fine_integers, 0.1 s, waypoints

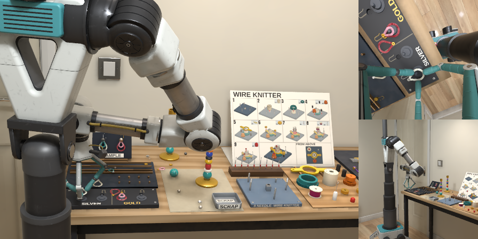R 254 -7 15, 2 -3 -100, -71 71 -4, 25, tips 0 -18 167, 17 9 168, -17 10 167. Base. Camera -911 -409 720, 94 9 -33, 12 -99 7
25363,-720,1458,-11999,28911,-568,2506,0,-1802,16689,1696,934,16754,-1683,966,16745,0,0,0

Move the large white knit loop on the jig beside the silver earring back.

25287,-754,-10,-11901,28954,-592,1016,0,-1525,16553,1152,674,16496,-1107,752,16539,49,-14,3
